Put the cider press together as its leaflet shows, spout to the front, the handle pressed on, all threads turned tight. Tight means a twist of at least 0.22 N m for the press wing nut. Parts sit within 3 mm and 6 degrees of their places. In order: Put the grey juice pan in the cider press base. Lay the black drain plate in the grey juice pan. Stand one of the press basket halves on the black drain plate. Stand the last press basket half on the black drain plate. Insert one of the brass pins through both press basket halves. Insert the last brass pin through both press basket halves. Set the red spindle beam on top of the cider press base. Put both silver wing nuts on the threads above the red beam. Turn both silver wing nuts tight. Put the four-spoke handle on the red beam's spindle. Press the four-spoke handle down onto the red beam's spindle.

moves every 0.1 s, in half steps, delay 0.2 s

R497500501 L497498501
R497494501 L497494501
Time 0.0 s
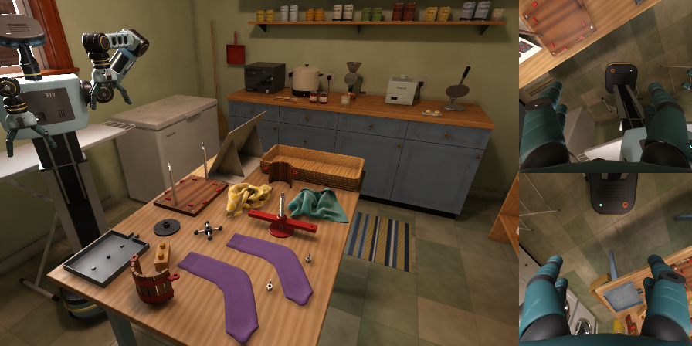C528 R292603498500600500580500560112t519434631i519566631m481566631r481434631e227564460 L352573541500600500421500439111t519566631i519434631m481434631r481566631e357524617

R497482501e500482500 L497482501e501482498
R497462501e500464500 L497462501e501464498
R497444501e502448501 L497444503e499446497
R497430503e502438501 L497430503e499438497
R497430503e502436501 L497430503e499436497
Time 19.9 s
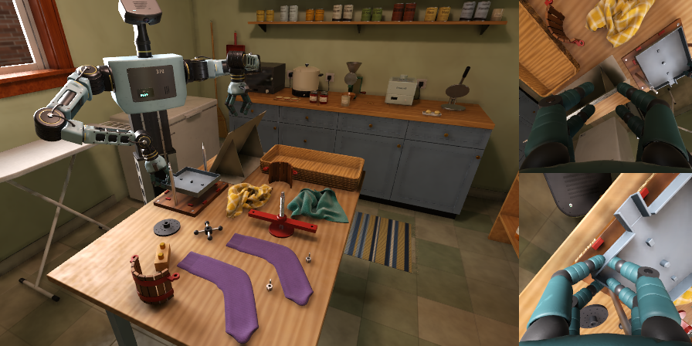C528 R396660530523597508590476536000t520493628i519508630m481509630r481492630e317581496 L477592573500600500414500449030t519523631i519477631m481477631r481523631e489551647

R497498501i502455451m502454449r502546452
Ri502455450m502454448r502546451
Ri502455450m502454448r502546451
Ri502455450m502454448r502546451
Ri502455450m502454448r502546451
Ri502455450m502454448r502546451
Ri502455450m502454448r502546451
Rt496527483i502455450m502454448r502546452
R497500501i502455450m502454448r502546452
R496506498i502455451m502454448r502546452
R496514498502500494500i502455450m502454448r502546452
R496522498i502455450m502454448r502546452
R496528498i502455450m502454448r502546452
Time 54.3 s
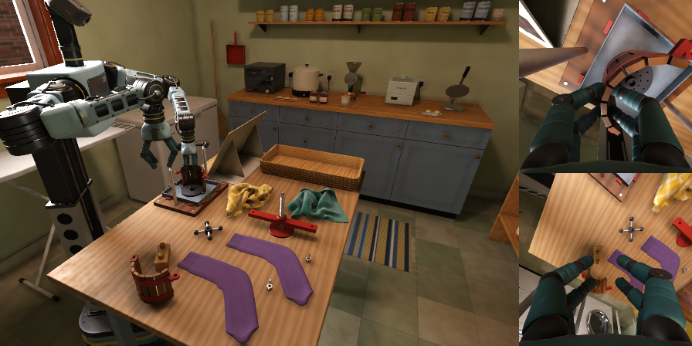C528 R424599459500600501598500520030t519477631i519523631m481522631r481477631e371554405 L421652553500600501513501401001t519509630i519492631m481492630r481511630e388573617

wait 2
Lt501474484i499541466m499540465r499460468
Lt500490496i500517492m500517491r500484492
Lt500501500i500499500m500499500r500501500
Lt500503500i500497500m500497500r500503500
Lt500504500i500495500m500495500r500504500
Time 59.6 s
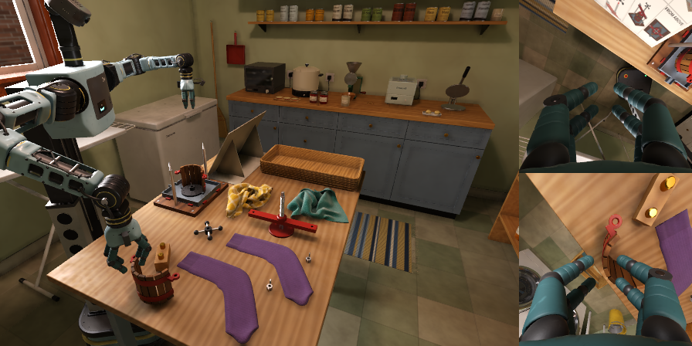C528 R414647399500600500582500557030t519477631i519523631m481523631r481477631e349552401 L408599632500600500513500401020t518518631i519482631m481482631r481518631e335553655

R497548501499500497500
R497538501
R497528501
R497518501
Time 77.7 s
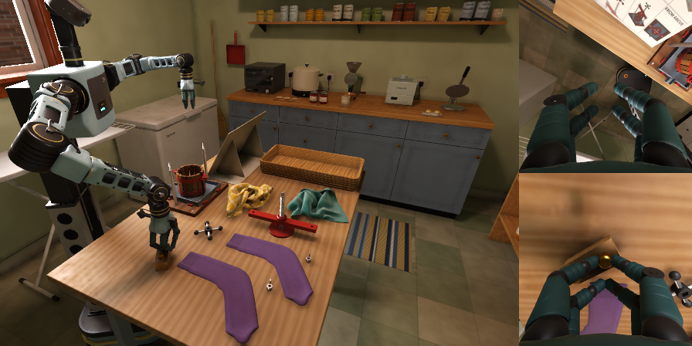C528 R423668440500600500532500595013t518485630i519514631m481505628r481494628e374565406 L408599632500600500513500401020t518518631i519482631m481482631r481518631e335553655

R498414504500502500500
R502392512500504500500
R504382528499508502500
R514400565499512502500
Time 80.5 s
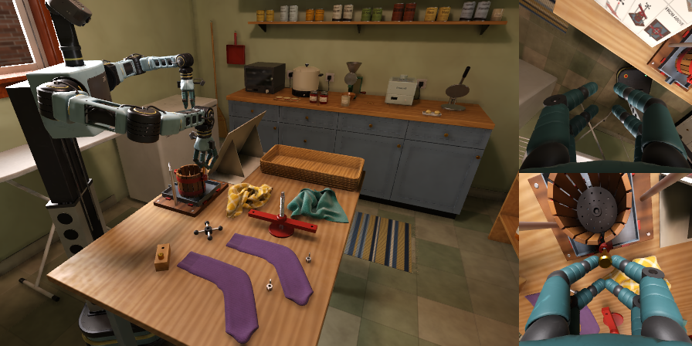C528 R444637529497600501563501578012t518485630i519514631m481505628r481494628e415569459 L408599632500600500513500401020t518518631i519482631m481482631r481518631e335553655

R498500495
hold
hold
hold
R499498497
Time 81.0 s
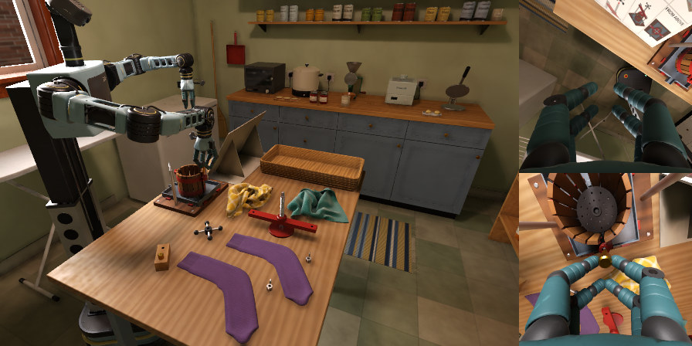C528 R444637529497600501563500578012t518485630i519514631m481505628r481494628e415569459 L408600632500600500513500401020t518518631i519482631m481482631r481518631e335553655

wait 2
R497502497
R497508497
R498514495
R498518495
R498518495
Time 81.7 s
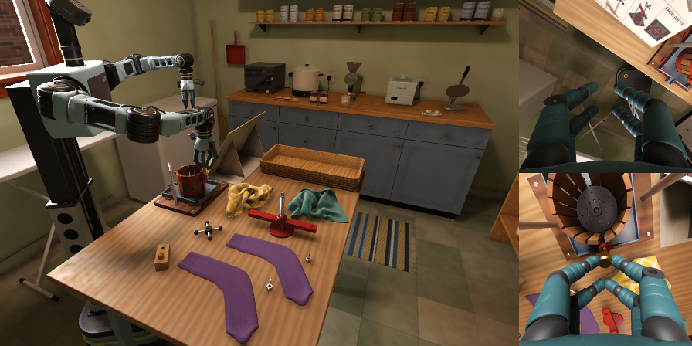C528 R444638528497600501563500578012t518485630i519514631m481505628r481494628e414569459 L408599632500600500513500401020t518518631i519482631m481482631r481518631e335553655

R497518497
R499518497
R499520497
R499522497
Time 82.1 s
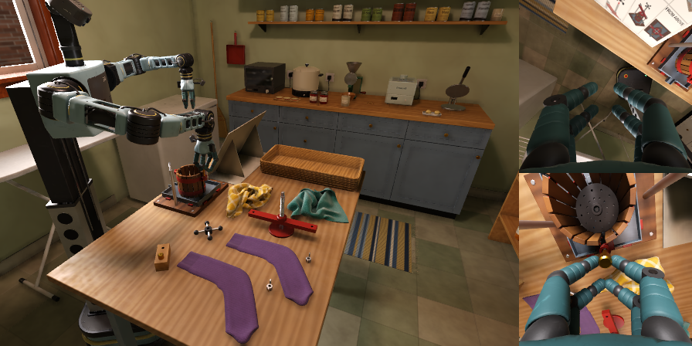C528 R444641528497600501563501578012t518485630i519514631m481505628r481494628e414571459 L408599632500600500513500401020t518518631i519482631m481482631r481518631e335553655

R496524498
R496528498
R496528498
R499526497
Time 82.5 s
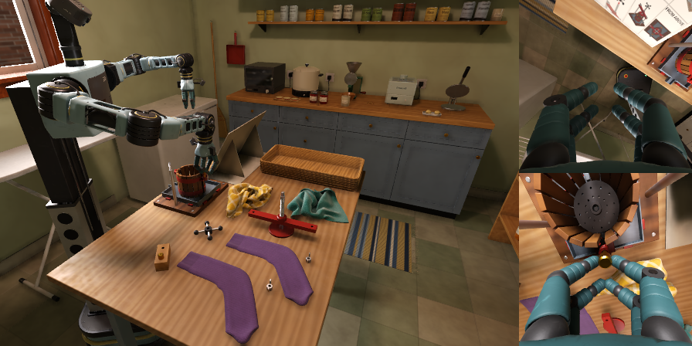C528 R444644528497600501563501578012t518485630i519514631m481505628r481494628e414573459 L408599632500600500513500401020t518518631i519482631m481482631r481518631e335553655

R499522497
R499514497
hold
R497506497498500499500
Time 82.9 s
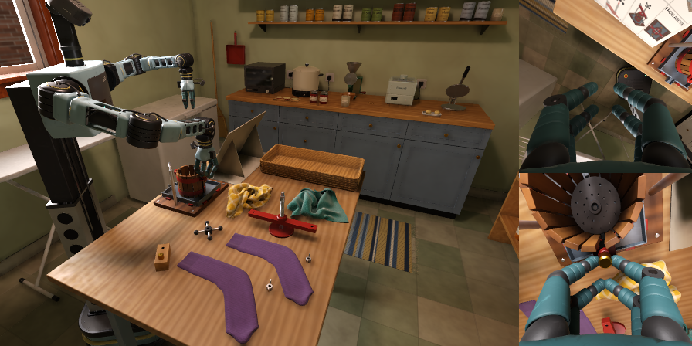C528 R444648528497600502563500578012t518485630i519514631m481505628r481494628e413574460 L408599632500600500513500401020t518518631i519482631m481482631r481518631e335553655

hold
hold
hold
Rt500505498i500492497m500496498r500504498
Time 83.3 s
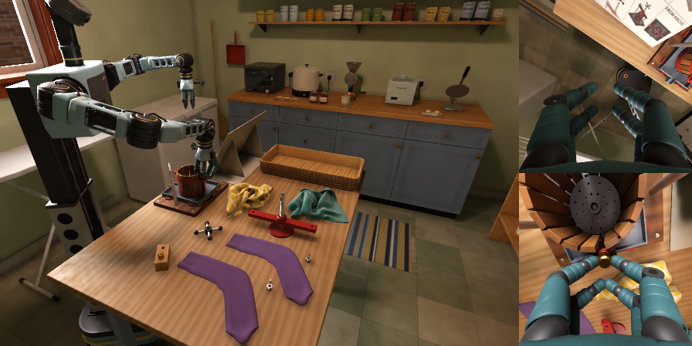C528 R444648528498600501563500578012t518485630i519514631m481505628r481494628e413574460 L407599632500600500513500401020t518518631i519482631m481482631r481518631e335553655

Rt500501500i500501500m500499500r500499500
Rt500498500i500502500m500502500r500498500
Rt500496500i500505500m500504500r500496500
Rt500492500i500509501m500512501r500490501
Rt500492500i500511501m500513502r500488502
Rt500496500i500512502m500512502r500489502
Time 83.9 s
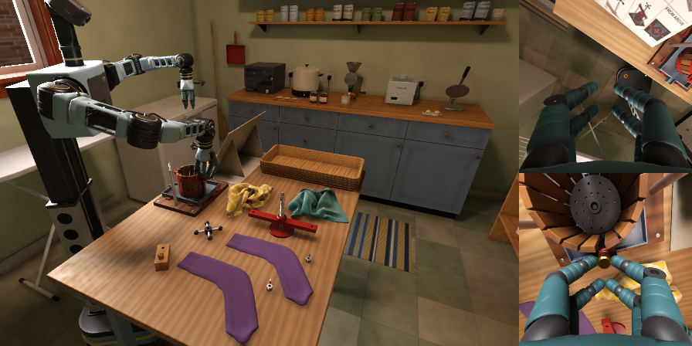C528 R444649528498600501563501578018t518480631i519515629m481510629r481489629e413574460 L408599632500600500513500401020t518518631i519482631m481482631r481518631e335553655

Ri500513502
Ri500512503m500505501r500496501
Ri500503501
Ri500497500
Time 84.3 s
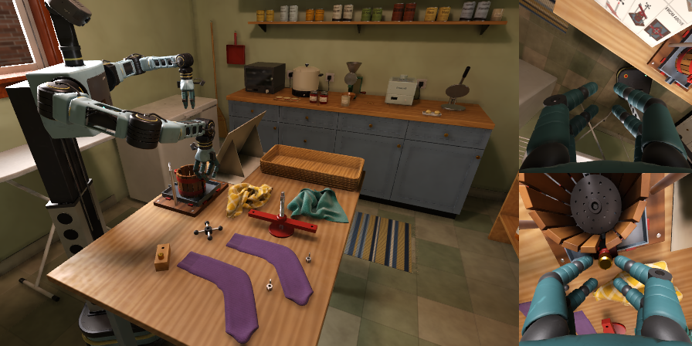C528 R444649528498600501563501578034t518476631i519526631m481521631r481479630e413575461 L408600632500600500513500401020t518518631i519482631m481482631r481518631e335553655

Rr500499500
hold
Ri500498500
hold
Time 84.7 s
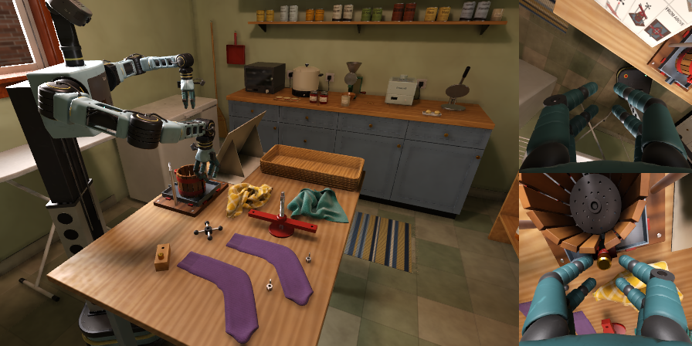C528 R444649528498600501563501578032t518476631i519525631m481523631r481478631e413574461 L408599632500600500513500401020t518518631i519482631m481482631r481518631e335553655

R499486497
R499466497
R495444485500492500500e505470478
R490432463500480500500e503462458
R482444429500460500500e494462428
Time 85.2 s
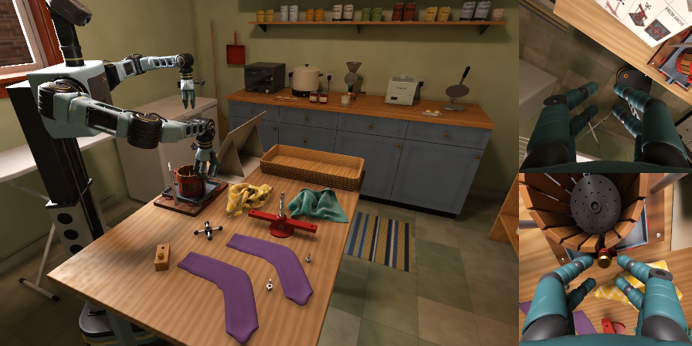C528 R444647528498600501563501578031t518476631i519523631m481523631r481477631e414573460 L408600632500600500513500401020t518518631i519482631m481482631r481518631e335553655

R475472394500440500500
R469500368500424500500
R463518352500416500500
R461526345500412500500
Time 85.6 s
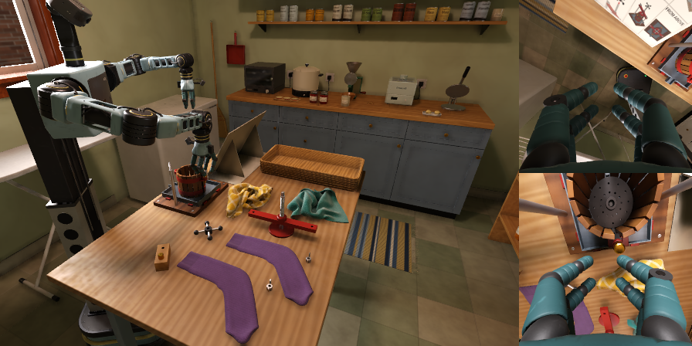C528 R442639518498600500545500589031t518476631i519523631m481523631r481477631e412568446 L408600632500600500513500401020t518518631i519482631m481482631r481518631e335553655

R459530344500410500500
R462530343500408500500
R461530345500408500500e415478397
R462530343498410499500
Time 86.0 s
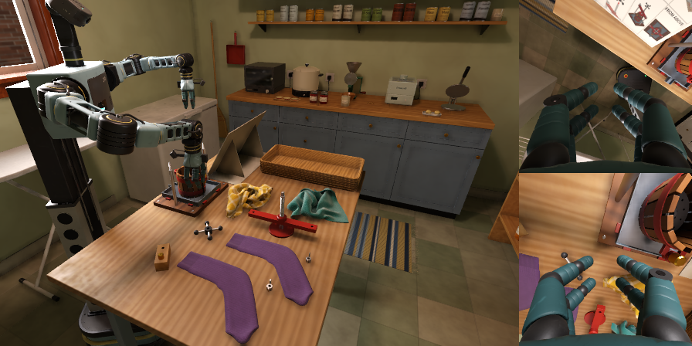C528 R436643492499600500495500600031t518476631i519523631m481523631r481477631e401567427 L408599632500600500513500401020t518518631i519482631m481482631r481518631e335553655

R461530345498410499500
R461528345498410499500
R461528345500410500500
R460528347500410500500
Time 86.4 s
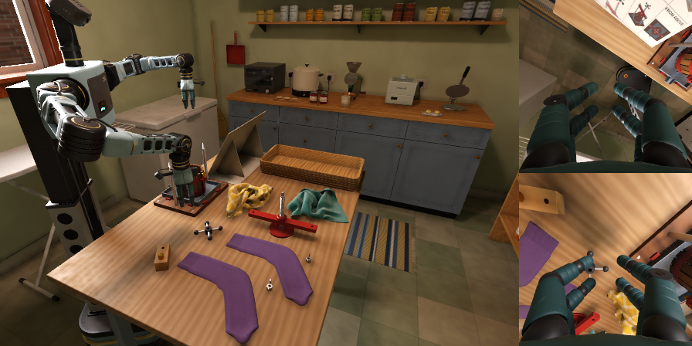C528 R431648469500600500450500587031t518476631i519523631m481523631r481477631e387563413 L408599632500600500513500401020t518518631i519482631m481482631r481518631e335553655

R461528345500410500500
R465526355500414500500
R469524372498424499500
R475518405498442499500
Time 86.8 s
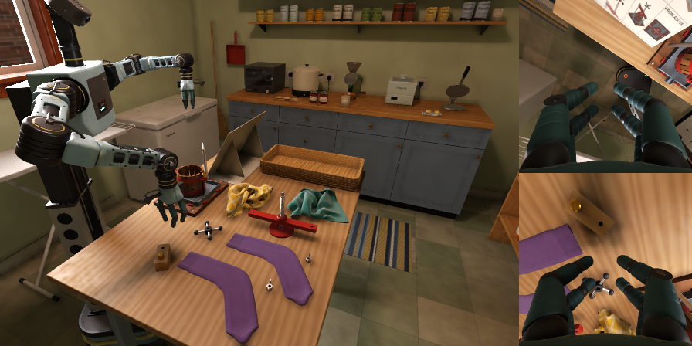C528 R426652448500600500419499559031t518476631i519523631m481523631r481477631e372560405 L408599632500600500513500401020t518518631i519482631m481482631r481518631e335553655

R484510441
hold
R496500490500494500500
hold
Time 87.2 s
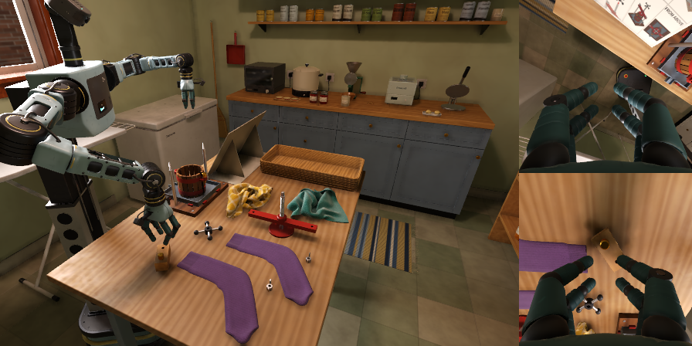C528 R423655433500600500405500532031t518476631i519523631m481523631r481477631e365559403 L408599632500600500513500401020t518518631i519482631m481482631r481518631e335553655

hold
hold
hold
hold
R499500502
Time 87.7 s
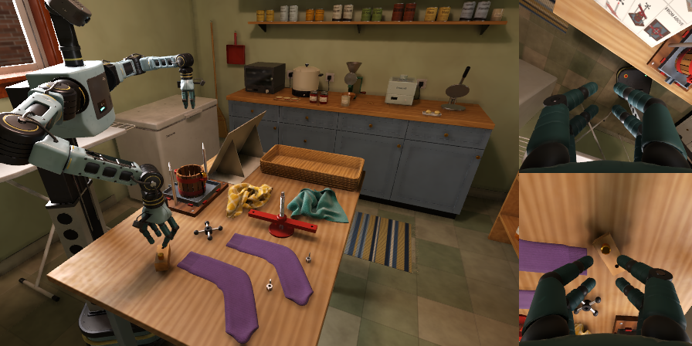C528 R422655433500600500405500532031t518476631i519523631m481523631r481477631e365559403 L408599632500600500513500401020t518518631i519482631m481482631r481518631e335553655

R498500504
hold
hold
hold
R497512501
